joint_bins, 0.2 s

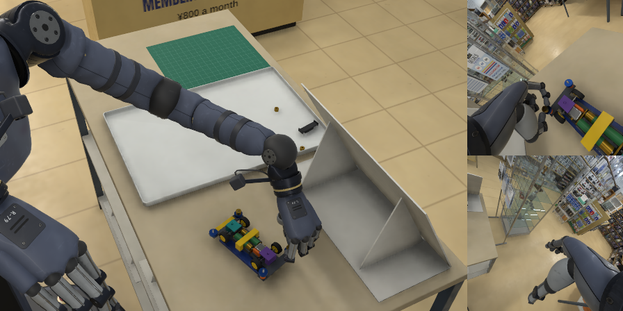R joints 112 52 -75 118 84 -97 65, 472 -189 468, 0 0 -100, 100 0 0, 96, tips 15 -12 123, 21 106 124, 4 106 125, -13 107 122, -28 104 102. L joints 32 35 -28 77 61 -62 -31, 604 265 44, 0 0 -100, -75 66 0, 0, tips 8 -36 107, 27 -56 108, 6 -44 73, -10 -42 64, -22 -40 59. Torso joints 735. Base. Camera 789 -417 1010, -30 65 -70, 91 42 0

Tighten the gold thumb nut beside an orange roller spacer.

128 128 128 128 128 128 128 255 128 128 128 128 128 128 128 128 128 128 128 128 128 128 128 128 128 128 128 128 128 128 9 132 129 128 125 126 128 128 128 128 128 128 128 128 128 128 128 128 128 128
